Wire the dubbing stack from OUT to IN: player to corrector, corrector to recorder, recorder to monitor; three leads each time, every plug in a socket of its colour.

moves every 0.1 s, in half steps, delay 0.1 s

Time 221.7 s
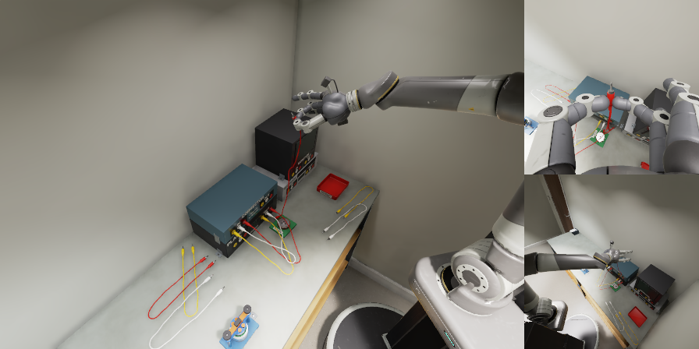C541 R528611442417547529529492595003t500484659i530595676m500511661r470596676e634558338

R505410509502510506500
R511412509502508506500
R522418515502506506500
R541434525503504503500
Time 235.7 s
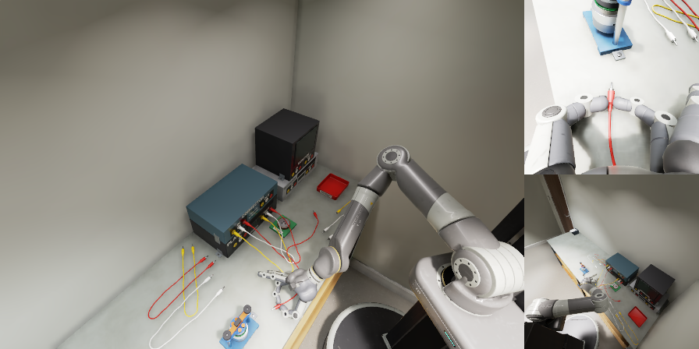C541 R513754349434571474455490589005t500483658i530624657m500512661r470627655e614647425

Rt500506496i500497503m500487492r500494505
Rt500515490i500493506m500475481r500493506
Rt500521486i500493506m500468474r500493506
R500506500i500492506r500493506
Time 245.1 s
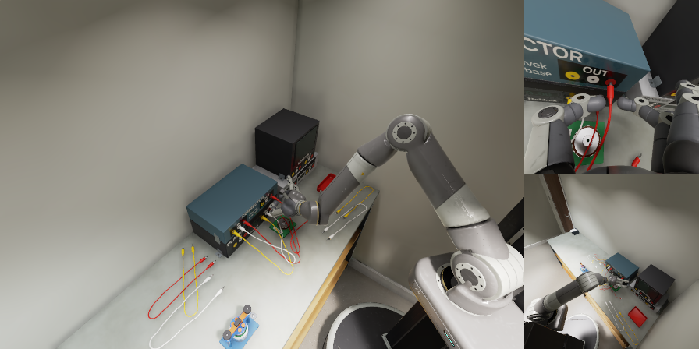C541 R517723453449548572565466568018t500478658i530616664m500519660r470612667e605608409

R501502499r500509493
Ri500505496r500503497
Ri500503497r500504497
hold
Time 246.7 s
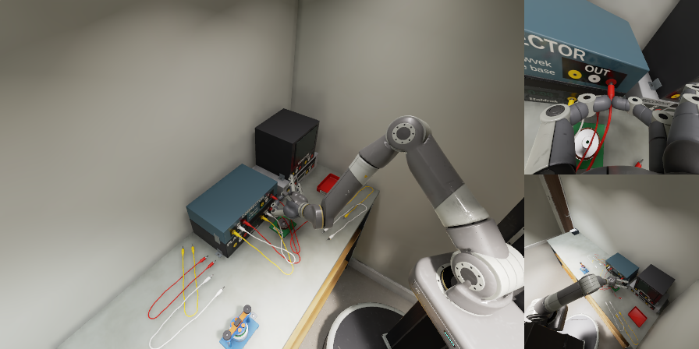C541 R517723453447545572565466568000t500486659i530621660m500509661r470625657e606608410

Ri500499500m500491495
R500500500t500506496m500490494
Ri500502499r500498502
R501498501t500507496i500502499m500489493r500497503
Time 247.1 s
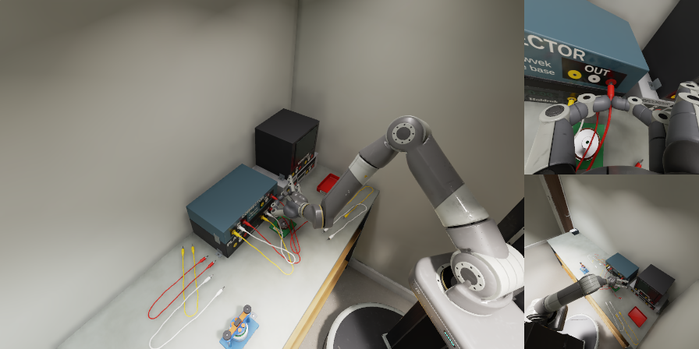C541 R517723453447545572565466568000t500486659i530615665m500509661r470620661e606608410

R497498503i500500499m500488493r500496503
R491500505t500508495i500497502m500487492r500496503
R487500506r500496503
R484498509m500486492r500495503
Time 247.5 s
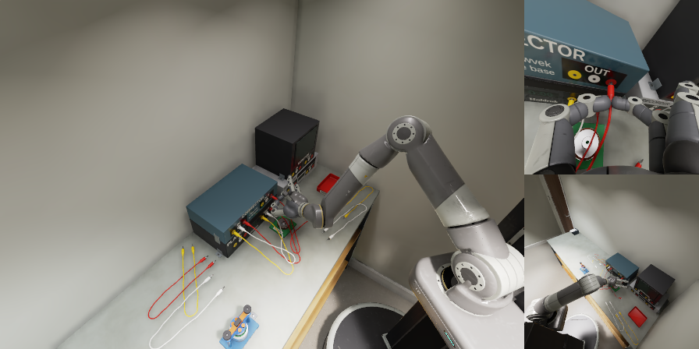C541 R517723453447545572565466569000t500486658i530612667m500509661r470616665e605608410

R482498510t500509495m500485491
R480500510t500509495m500484491r500497502
R477500513i500505496m500483491r500497502
R475498517t500510495m500482491
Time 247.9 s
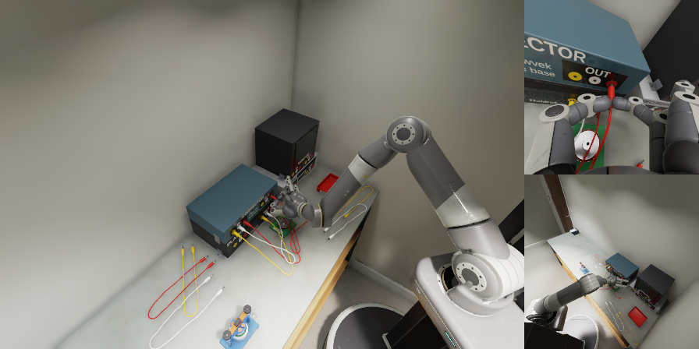C541 R516723453447545572565466568000t500487657i530610669m500511660r470611668e605609409

R472498520m500481490r500499501
R472502520t500510495m500480490
Rm500479490
hold
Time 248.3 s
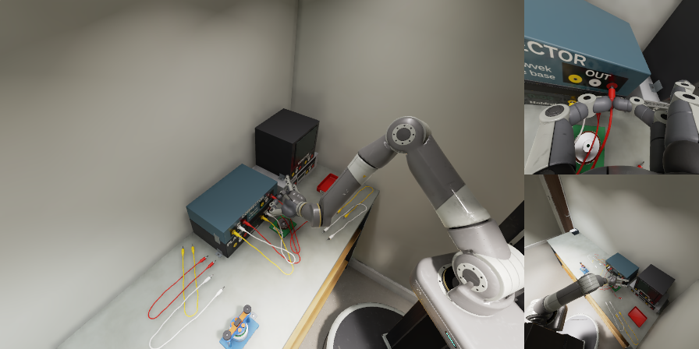C541 R515722453447545572565466568001t500488656i530610669m500512659r470609669e604608409

Rt500511495m500477489r500501499
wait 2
R482502513t500512494i500504497m500475488r500498501
R488502508e504508507
R493502507t500513493m500474486r500496502
R495502507
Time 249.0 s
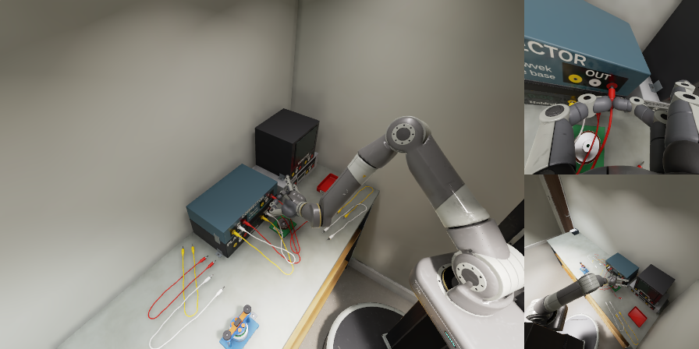C541 R515722453447545572565466568000t500487657i530610669m500511660r470608669e605609410

R497502508t500515491i500503498m500474484r500497502
R495500510
R489500512t500516490i500502498m500473482r500498501
R484502515
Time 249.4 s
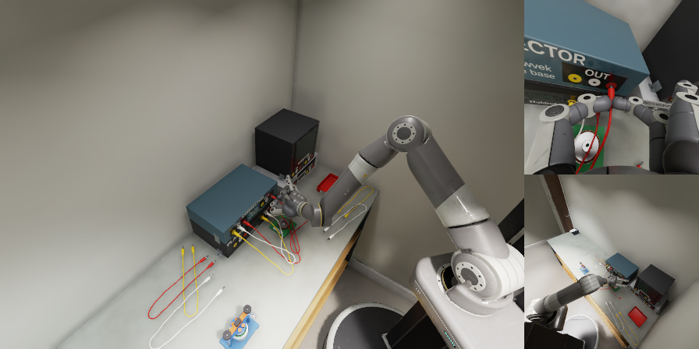C541 R515722453447545572564466569000t500487658i530612668m500510660r470605671e605608410

R479502519m500472481r500498501
R475500523t500517489i500495503m500471480r500498501
R472500525i500493504
R469500528
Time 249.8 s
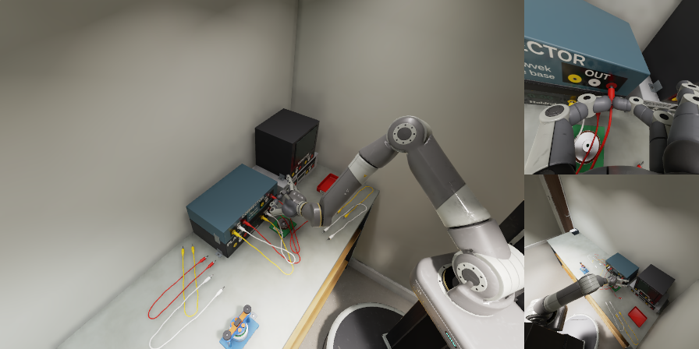C541 R515722453447546572565467569001t500487657i530610668m500511660r470602672e605608409

R470502527t500518489i500494503m500469479r500498501
Ri500494503
hold
Rt500518489i500496502m500467478r500498501
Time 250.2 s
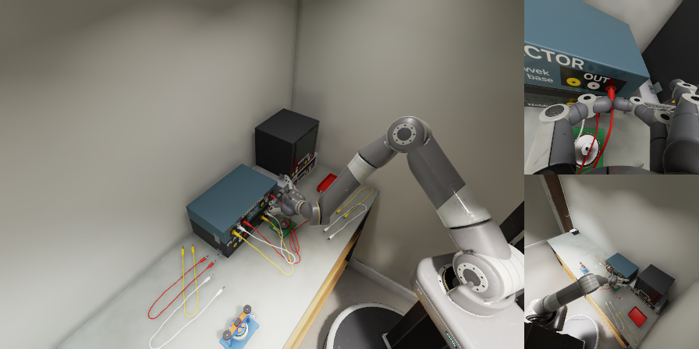C541 R514722454447545572565466568001t500488656i530602673m500512659r470601673e604608409

hold
Rt500519489i500497501m500466477r500497501
R478504520t500515492i500499501m500472484r500498501
R488506513t500505498i500501500m500489496r500501500
R500508506t500499500m500499500r500502499
R501508504t500498500m500502500
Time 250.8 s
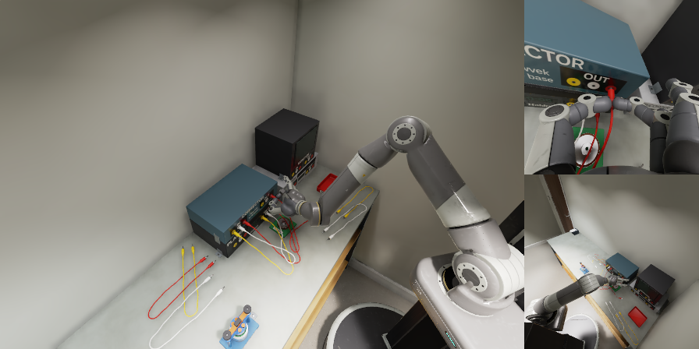C541 R514722454447545572565466568001t500487656i530599674m500511659r470599674e605608409

Rt500496500m500504500
Rt500495500m500505501
R500498500t500490502i500512493m500509502r500512493
R513480488496506498500i500516490m500507501r500515491
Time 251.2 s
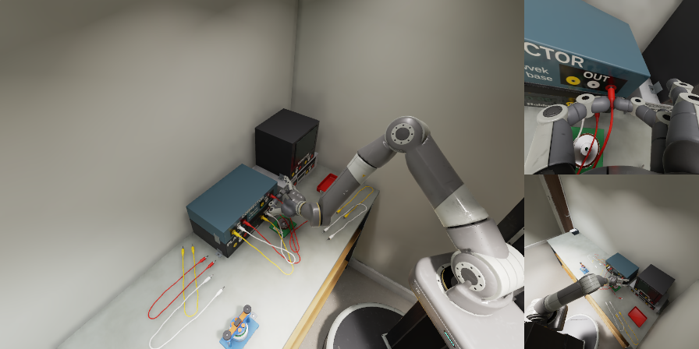C541 R514722455447545572565466568008t500483656i530600674m500515659r470600673e605609410

R531464475490514498500t500495501i500516489r500515490
R552470480480530496500i500514490m500501500r500512491e508442464
R571488493471546494500i500510492r500509493e505446461
R591512488468554497500i500506495e505458469
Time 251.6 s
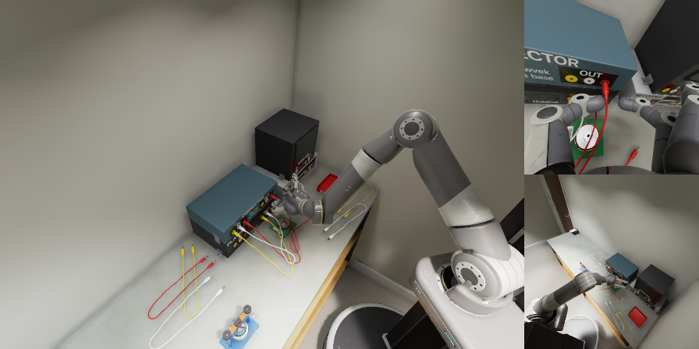C541 R521717451456551574572471563020t500477657i530618662m500521660r470616663e606600405

R605530479472554501500r500504497e505476482
R607550479479550503500i500503497r500503498e504500502
R598568487483544505500i500505496e500522518
R572578497488534508500r500501499e495540531
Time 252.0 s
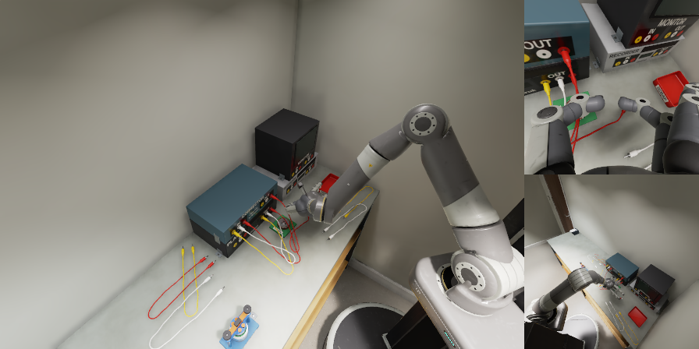C541 R543723448484566573591482536020t500477657i530621660m500521660r470624658e608595401

R549576504494524508500e492552536
R529562506497516505500i500501499e493548531
R515542505498510504500
R507520502
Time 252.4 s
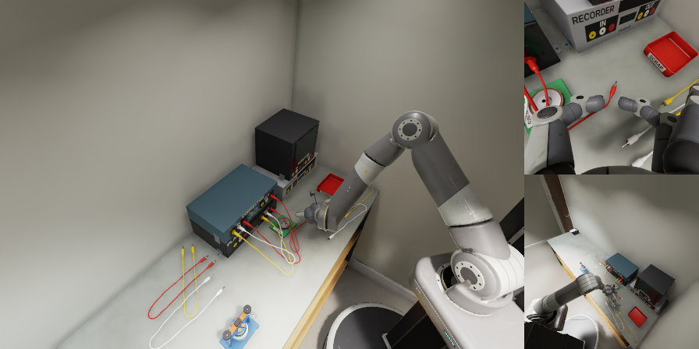C541 R555739448494570571598489518020t500477657i530625657m500520660r470624657e607604408

R501506499
hold
hold
hold
